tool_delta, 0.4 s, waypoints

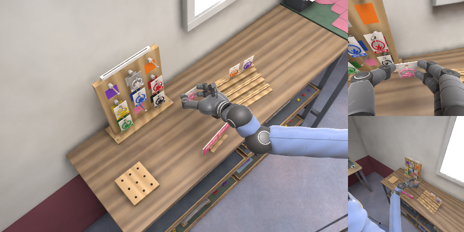R 27 916 701, -53 46 71, 84 17 52, 50, tips 0 -37 177, 15 37 178, -15 34 178. Base. Camera 1069, -4 83 55, 100 5 0

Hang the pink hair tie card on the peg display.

R453351539506499497496t500501499i500497499m500500500 B500500500
